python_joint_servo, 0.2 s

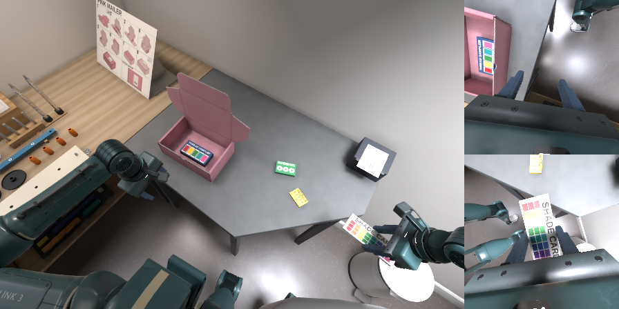R joints 99 55 -111 120 92 -56 -12, 407 -152 962, 10 33 -94, 96 -28 0, 55. L joints 100 115 -106 126 86 -78 -82, 264 457 961, 14 -9 -99, -99 6 -14, 70. Torso joints 435. Base. Camera 140 135 1594, 44 23 -87, 46 -89 0
right.servo_j([1.730, 0.964, -1.943, 2.086, 1.607, -0.971, -0.204])
right.gripper.move(0.055)
left.servo_j([1.745, 2.009, -1.848, 2.203, 1.504, -1.364, -1.433])
left.gripper.move(0.070)
torso.move(0.435)
base.move(0.000, 0.000, 0.000)

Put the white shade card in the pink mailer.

right.servo_j([1.727, 0.964, -1.943, 2.078, 1.613, -0.969, -0.215])
right.gripper.move(0.053)
left.servo_j([1.745, 2.000, -1.849, 2.203, 1.503, -1.366, -1.425])
base.move(-0.012, 0.009, 0.003)
